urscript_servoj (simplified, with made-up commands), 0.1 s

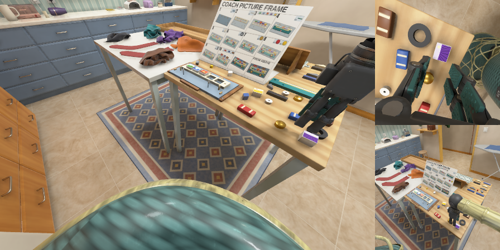R joints 159 49 50 129 -47 -82 -10, 463 -190 894, 0 0 -100, -94 33 0, 39. Torso joints 285. Base. Camera 110 30 1135, 62 25 -74, 38 -92 0
servoj([2.7730, 0.8540, 0.8787, 2.2530, -0.8128, -1.4375, -0.1676])
rq_move(166)
set_torso([0.285])
set_base([0.000, 0.000, 0.0000])

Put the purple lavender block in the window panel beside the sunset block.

servoj([2.7560, 0.8879, 0.8949, 2.2652, -0.8349, -1.4560, -0.1582])
rq_move(150)
set_base([0.000, 0.000, 0.0002])
